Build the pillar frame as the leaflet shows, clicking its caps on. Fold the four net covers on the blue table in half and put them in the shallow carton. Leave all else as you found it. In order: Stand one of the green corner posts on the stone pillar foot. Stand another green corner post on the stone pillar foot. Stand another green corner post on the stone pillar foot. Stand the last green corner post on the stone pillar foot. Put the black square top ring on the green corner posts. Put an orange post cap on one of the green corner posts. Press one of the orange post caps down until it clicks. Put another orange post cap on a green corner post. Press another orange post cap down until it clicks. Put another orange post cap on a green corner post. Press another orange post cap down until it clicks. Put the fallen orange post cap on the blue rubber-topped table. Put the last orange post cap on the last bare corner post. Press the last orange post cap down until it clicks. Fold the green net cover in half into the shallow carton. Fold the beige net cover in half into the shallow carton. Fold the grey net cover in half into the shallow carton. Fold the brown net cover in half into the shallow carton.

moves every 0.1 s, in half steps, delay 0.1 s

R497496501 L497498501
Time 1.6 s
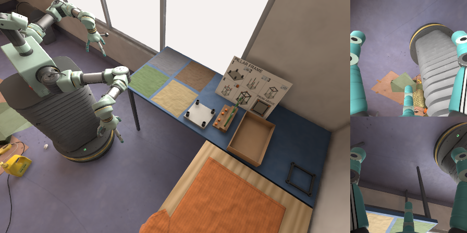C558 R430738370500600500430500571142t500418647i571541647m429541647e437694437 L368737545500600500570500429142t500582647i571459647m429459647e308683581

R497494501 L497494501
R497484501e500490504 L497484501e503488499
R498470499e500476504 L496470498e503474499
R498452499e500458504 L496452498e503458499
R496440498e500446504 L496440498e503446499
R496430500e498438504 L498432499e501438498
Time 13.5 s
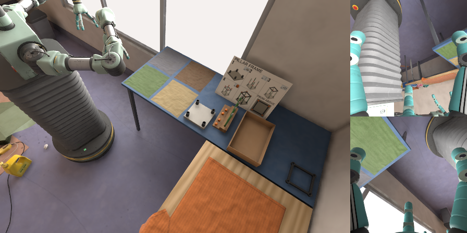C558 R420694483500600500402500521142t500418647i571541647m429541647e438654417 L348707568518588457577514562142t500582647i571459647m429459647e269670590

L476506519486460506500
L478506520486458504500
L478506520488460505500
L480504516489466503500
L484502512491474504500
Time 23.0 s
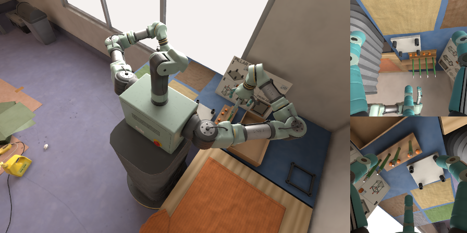C558 R605701403500600500400500503101t500438647i549528647m451528647e635658342 L511709481539584461531527591142t500582647i571459647m429459647e424675479

R499528488t500508500i490494500m510494500
R501528489t500508500i490494500m510494500
R501528489t500508500i490494500m510494500
R501524489t500509500i489494500m511494500
R500520491t500511500i489494500m511494500
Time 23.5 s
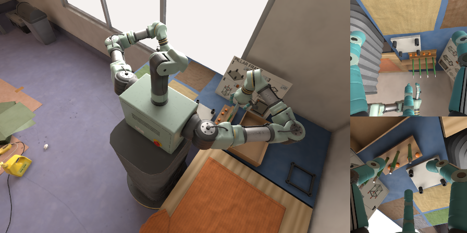C558 R605708401500600500400500503070t500450647i534520647m466520647e635662339 L511709480539584462531527591142t500582647i571459647m429459647e424675479

R500512496t500512500i490494500m510494500
R499508497t500512500i495497500m505497500
R499508497t500512500i496498500m504498500
R499508497t500506500
R499510497t500511496i483490493m517490493
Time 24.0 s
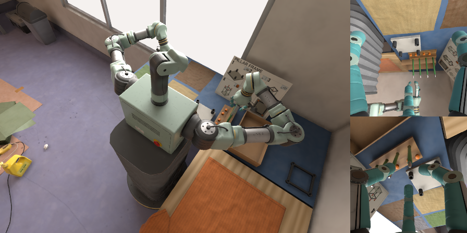C558 R606711401500600500400500503041t500468647i524514647m477514647e636664338 L511709480539584462531527591142t500582647i571459647m429459647e424675479

R498510499500502500500t500504500i499499500m501500500
R498512499t500509498i490494496m509494496
R498512499t500500502i508504503m492504503
R499512497
R499512497
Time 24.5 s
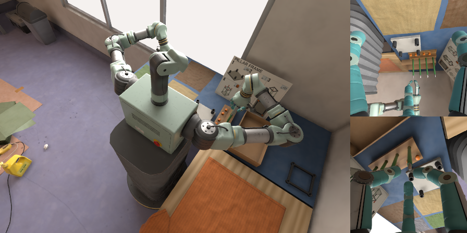C558 R606713401500600500400500503026t500476646i517510645m483510645e635666338 L511709480539584461531527591142t500582647i571459647m429459647e424675479

R499512497
R499512497i501501500m499501500
R499510497
R499510497
R499510497
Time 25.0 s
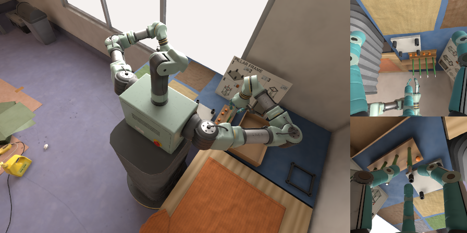C558 R606716401500600500400500503035t500474647i522513647m478513647e635668338 L511709480539584461531527591142t500582647i571459647m429459647e424675479

R498512499
R498510499
R498508499
hold
R499500497
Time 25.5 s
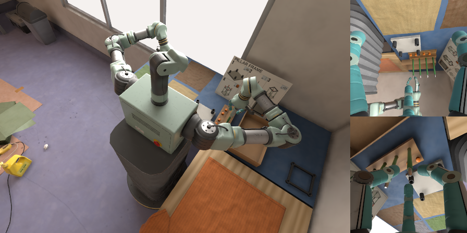C558 R606719401500600500400500503035t500474647i522513647m478513647e635669338 L511709480539584461531527591142t500582647i571459647m429459647e424675479

hold
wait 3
R502498496
hold
hold
hold
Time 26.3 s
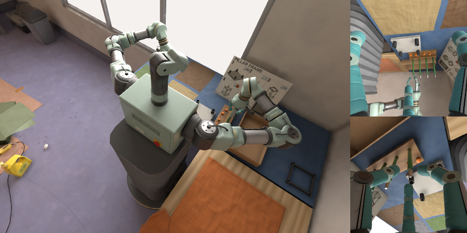C558 R606719401500600500400500503035t500474647i522513647m478513647e635669337 L511709480539584461531527591142t500582647i571459647m429459647e424675479

hold
R499502497
R499508497
R497514496
R497520496
R496524498
R496526495
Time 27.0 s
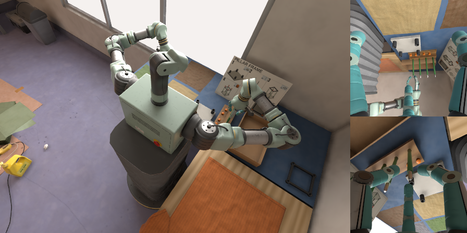C558 R606721401500600500400500503035t500474647i522513647m478513647e635670337 L511709480539584461531527591142t500582647i571459647m429459647e424675479

R496526495500498500500
R497524496
R497522496
R497516496
R498510499
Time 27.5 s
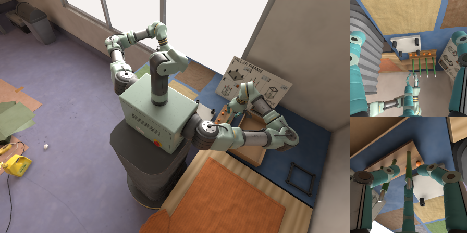C558 R605727400500600500400500503035t500474647i522513647m478513647e635673337 L511709480539584462531527591142t500582647i571459647m429459647e424675479

hold
R498500499
hold
hold
Rt500505500i495498500m504497500
hold
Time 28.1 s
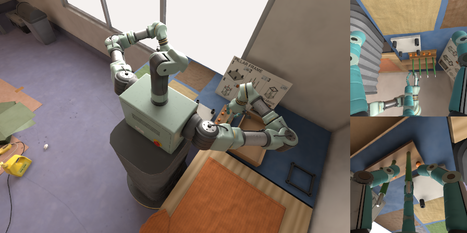C558 R605728400500600500400500503035t500474647i522513647m478513647e635674336 L511709480539584461531527591142t500582647i571459647m429459647e424675479

Rt500506500i496497500m504497500
Rt500505500i496497500m505498500
Rt500505500i496497500m505498500
Rt500505500i495498500m505498500
Rt500505500i495497500m505497500
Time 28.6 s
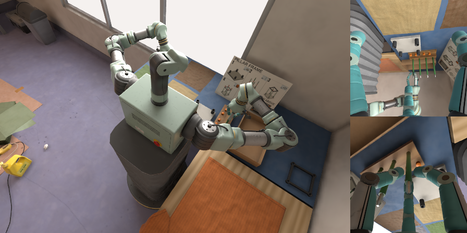C558 R605728400500600500400500503019t500483647i516509647m485509647e635674336 L511709480539584461531527591142t500582647i571459647m429459647e424675479

Rt500505500i495497500m505497500
Rt500505500i495497500m505497500
Rt500505500i495497500m505497500
Rt500505497i493496496m507496496
Rt500515491i481489487m519489487
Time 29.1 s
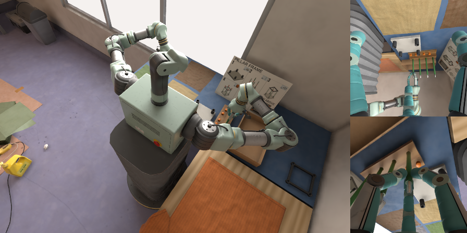C558 R605728400500600500400500503008t500489648i511506648m489507648e635674336 L511709480539584462531527591142t500582647i571459647m429459647e424675479

Rt500523484i471483475m529483475
Rt500525483i469483473m531482473
Ri470483474
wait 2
R499486497
R499474497
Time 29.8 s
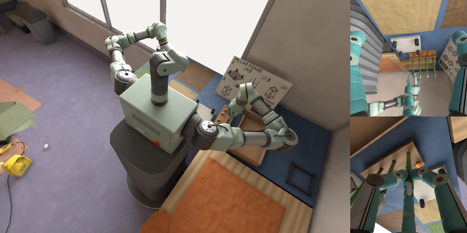C558 R605728400500600500400500503005t500490646i509505646m490506646e635674336 L511709480539584461531527591142t500582647i571459647m429459647e424675479

R499464497
R498460499
R498460499
R498460499
R498456499
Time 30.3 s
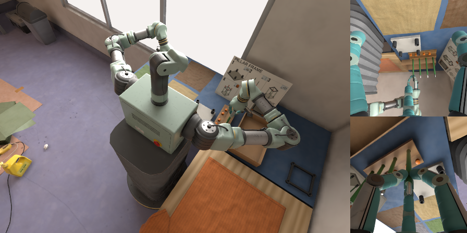C558 R605721400500600500400500503005t500490646i509505646m490506646e635671337 L511709480539584462531527591142t500582647i571459647m429459647e424675479

R496454500
R496450503
R494452503
R484464512
R473478524
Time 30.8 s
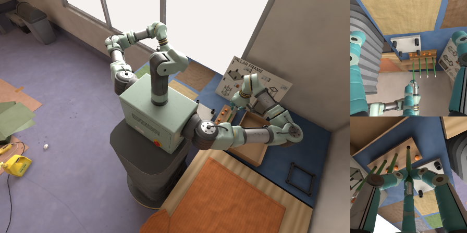C558 R605712401500600500400500503005t500490646i509505646m490506646e635666338 L511709480539584462531527591142t500582647i571459647m429459647e424675479

R458492541
R446496555
R437498564
R433498566
R430498567
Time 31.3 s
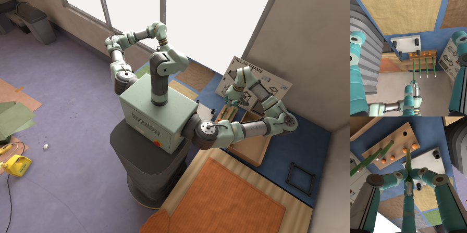C558 R595711411500600500400500503005t500490646i509505646m490506646e634666351 L511709481539584461531527591142t500582647i571459647m429459647e424675479

R433498566
R433498566
R433498566
R433498566t500523485i470484475
R433498566
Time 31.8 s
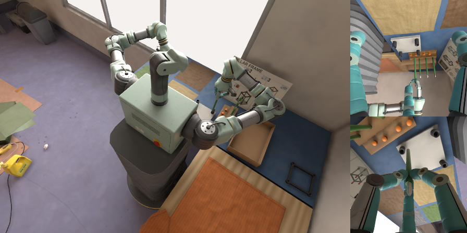C558 R582711425500600500400500503005t500490646i509505646m490506646e627666371 L511709481539584462531527591142t500582647i571459647m429459647e424675478

R433498566
R433498566
R433496566
R435496563
R444498554
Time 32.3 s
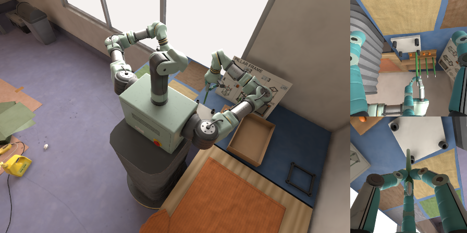C558 R568711440500600500400500503005t500490646i509505646m490506646e617666388 L511709481539584461531527591142t500582647i571459647m429459647e424675478

R455498542
R473498524
hold
hold
hold
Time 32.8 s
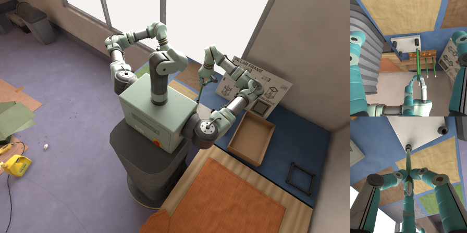C558 R561711447500600500400500503005t500490646i509505646m490506646e609665397 L511709481539584461531527591142t500582647i571459647m429459647e424675479

hold
hold
R501502498
R502506496501500503500
R502510496
R503510495
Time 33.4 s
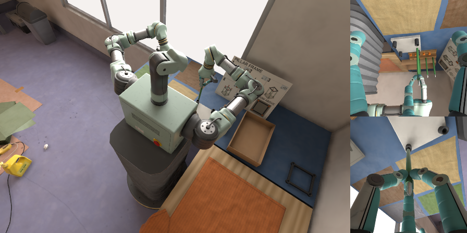C558 R561712447500600500400500503005t500490646i509505646m490506646e609666397 L511709481539584461531527591142t500582647i571459647m429459647e424675479

R503510495501500503500
R503510495
R502510496
R502510496502500501500
R502510496
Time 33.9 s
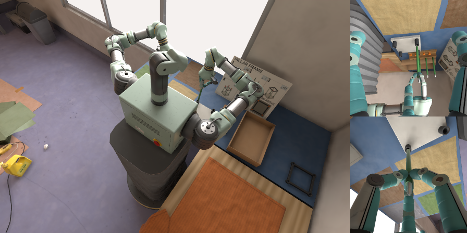C558 R561714447498600500400498503005t500490646i509505646m490506646e610668396 L511709481539584461531527591142t500582647i571459647m429459647e424675478

R500510496
R499510497
R499510497
R499508497
R502508496
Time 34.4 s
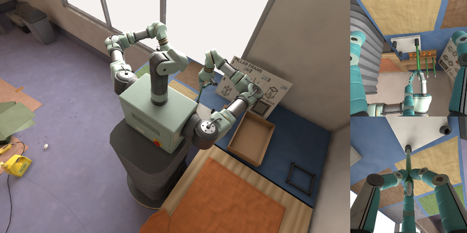C558 R561717447498600501400498503005t500490646i509505646m490506646e610670395 L511709481539584461531527591142t500582647i571459647m429459647e424675478

R502510496i469485475m530481473
R502516496
R500522496
R500524496
R502524496
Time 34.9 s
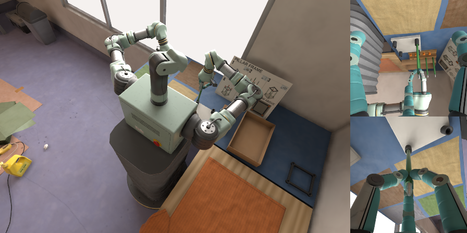C558 R561719447498600501400498503005t500490646i509506646m490506646e610672395 L511709480539584462531527591142t500582647i571459647m429459647e424675479

R502520496
hold
hold
hold
hold
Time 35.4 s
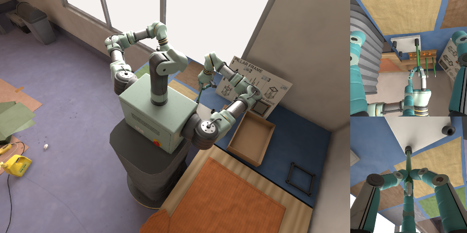C558 R561721447498600501400498503005t500490646i509506646m490506646e610673395 L511709481539584461531527591142t500582647i571459647m429459647e424675479

R499508497
R499510497
R500512496
R500512496
R502512496
R502512496
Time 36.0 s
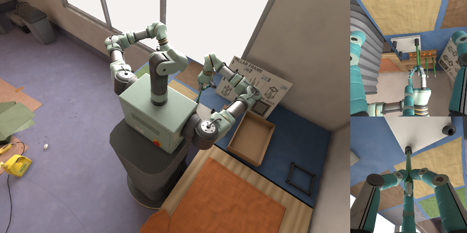C558 R561722447498600501400498503005t500490646i509506646m490506646e610674395 L511709481539584461531527591142t500582647i571459647m429459647e424675479

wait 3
R500506496i470484475m531482473
hold
hold
R500508496
R500510496
